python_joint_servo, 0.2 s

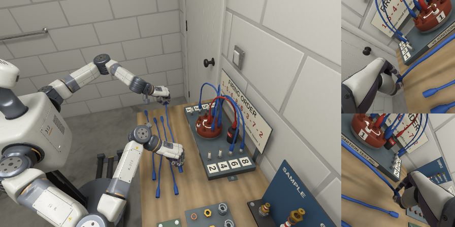R joints 69 43 -64 107 30 -95 57, 623 -240 905, 13 -25 -96, 97 -18 17, 2, tips 14 34 123, 16 58 125, 7 45 62, -10 43 56, -22 42 51. L joints 98 36 -99 98 49 -76 66, 657 165 922, 14 23 -96, -99 1 -15, 3, tips 14 -34 124, 17 -58 125, 7 -45 63, -10 -43 56, -22 -42 51. Torso joints 583. Base. Camera 552 -660 1580, 11 74 -67, 97 -24 -10
right.servo_j([1.210, 0.750, -1.121, 1.866, 0.529, -1.652, 1.001])
right.gripper.move(0.002)
right.move_thumb(0.014, 0.034, 0.123)
right.move_index(0.016, 0.058, 0.125)
right.move_middle(0.007, 0.045, 0.062)
right.move_ring(-0.010, 0.043, 0.056)
right.move_little(-0.022, 0.042, 0.051)
left.servo_j([1.715, 0.621, -1.722, 1.706, 0.861, -1.328, 1.143])
left.gripper.move(0.003)
left.move_thumb(0.014, -0.034, 0.124)
left.move_index(0.017, -0.058, 0.125)
left.move_middle(0.007, -0.045, 0.063)
left.move_ring(-0.010, -0.043, 0.056)
left.move_little(-0.022, -0.042, 0.051)
torso.move(0.583)
base.move(0.000, 0.000, 0.000)

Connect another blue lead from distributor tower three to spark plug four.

right.servo_j([1.209, 0.756, -1.031, 1.853, 0.564, -1.607, 1.074])
right.gripper.move(0.000)
right.move_thumb(0.017, 0.045, 0.119)
right.move_index(0.018, 0.046, 0.120)
right.move_little(-0.021, 0.042, 0.051)
left.servo_j([1.719, 0.621, -1.633, 1.672, 0.918, -1.290, 1.198])
left.gripper.move(0.000)
left.move_thumb(0.017, -0.046, 0.120)
left.move_index(0.018, -0.045, 0.120)
left.move_ring(-0.010, -0.042, 0.056)
left.move_little(-0.021, -0.042, 0.051)
